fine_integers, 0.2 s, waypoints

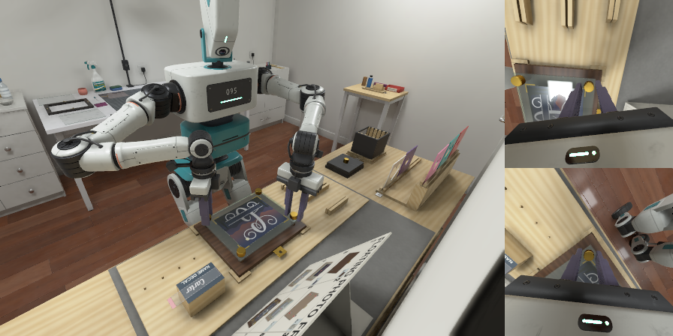R 347 -262 68, 0 0 -100, -70 72 0, 34. L 522 -44 71, 0 0 -100, 98 21 0, 34. Base. Camera 864 -563 626, -61 58 -53, 68 74 3
34693,-26180,6823,11772,-29084,-34,3376,52233,-4358,7145,-19773,-24346,-21,3385,0,0,0

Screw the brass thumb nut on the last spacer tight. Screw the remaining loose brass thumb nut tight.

34693,-26165,6815,8405,-30233,-41,0,52227,-4372,7143,-22308,-22050,-30,0,-1,-5,-3
